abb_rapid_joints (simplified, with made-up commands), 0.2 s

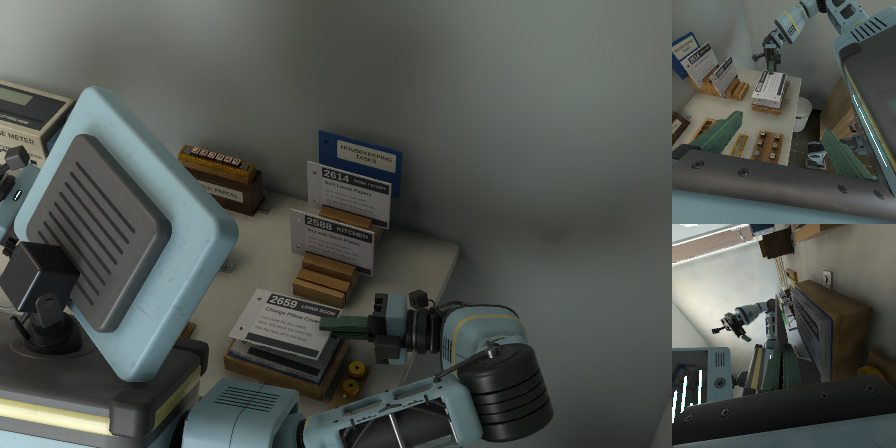R joints -2 116 3 106 20 74 -39, 416 -287 89, -7 99 -9, -2 -9 -100, 2. L joints 104 34 -26 129 -72 83 -7, 365 61 255, -2 -84 -54, -98 11 -14, 110. Torso joints 285. Base. Camera -530 -492 1295, 69 14 -71, 20 -98 0
T_ROB_R: MoveAbsJ [-2.4,116.1,2.6,106.1,20.4,74.4,-38.7], v10, fine, tool0;
T_ROB_R: g_MoveTo 1.8;
T_ROB_L: MoveAbsJ [104.2,33.7,-26.5,128.8,-71.5,83.3,-6.8], v10, fine, tool0;
T_ROB_L: g_MoveTo 110.0;
Set_torso [284.5];
Set_base [0.0,0.0,0.0];

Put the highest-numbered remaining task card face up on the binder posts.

T_ROB_R: MoveAbsJ [-2.7,116.1,2.8,106.0,20.1,74.1,-39.2], v20, fine, tool0;
T_ROB_R: g_MoveTo 0.5;
